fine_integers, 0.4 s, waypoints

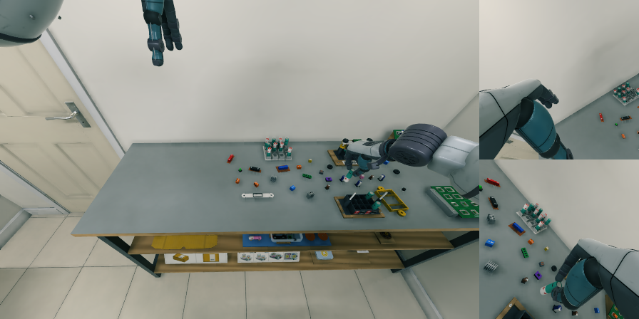R 633 -453 151, 5 -20 -98, 98 19 1, 3, tips 21 41 153, 24 74 155, 9 56 79. L 656 159 553, 0 0 -100, -100 0 0, 119, tips 21 14 152, 30 -130 154, 6 -130 154. Base. Camera 188 -2 646, 72 -1 -70, -2 -100 0
63318,-45268,15114,18949,22841,-1892,314,2142,4124,15268,2449,7394,15453,876,5562,7893,65553,15892,55251,-22209,22211,45,11900,2150,1364,15191,2991,-12958,15360,582,-13010,15449,0,0,0

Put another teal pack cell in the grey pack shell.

55724,-53716,15089,21044,21175,-2202,0,2341,5574,14856,2656,5951,14975,876,5563,7881,65519,15903,55282,-22203,22199,53,11900,2150,1364,15191,2991,-12958,15360,582,-13009,15449,-3,1,3
